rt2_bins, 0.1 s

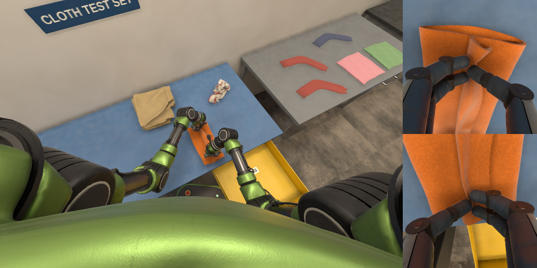R 357 -37 846, 0 -1 -100, 49 -87 1, 0, tips 0 -6 141, 12 9 144, -12 9 144. L 531 59 846, 0 0 -100, 53 -85 0, 0, tips 0 6 141, 12 -9 144, -12 -7 144. Base. Head 5 66. Camera 92 5 1740, 40 4 -91, 9 -100 0

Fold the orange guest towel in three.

0 127 129 128 128 128 128 255 128 118 132 128 136 131 128 136 131 127 129 128 128 128 128 255 128 138 132 128 120 131 128 120 131 128 128 128 128 128
